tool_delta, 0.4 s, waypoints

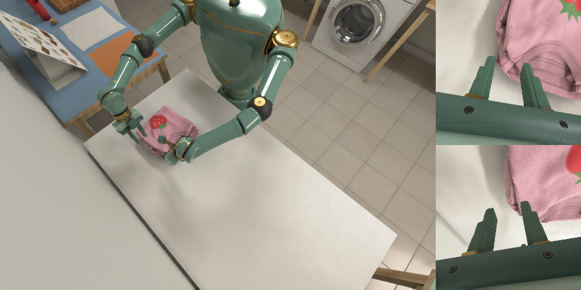R -358 823 419, 25 92 -31, 60 10 79, 33. L -225 832 352, -54 78 31, 56 7 82, 34. Base. Camera 948, -2 91 42, 100 2 0

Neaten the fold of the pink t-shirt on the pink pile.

R500500500 L503501551501500501496 B500500500
